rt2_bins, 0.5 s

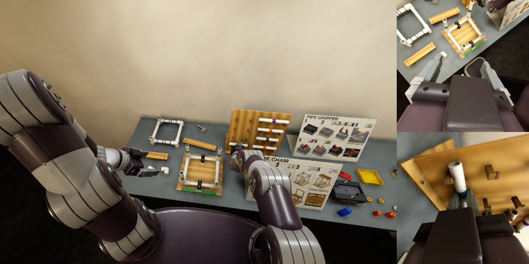R 655 -184 88, 90 -20 -39, 40 0 92, 20. L 306 248 388, 42 -44 -79, -72 -69 1, 94. Base. Camera 18 11 986, 62 8 -78, 13 -99 0

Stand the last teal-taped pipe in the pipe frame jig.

0 116 130 140 129 129 129 255 128 128 128 128 128 128 0 128 128 128
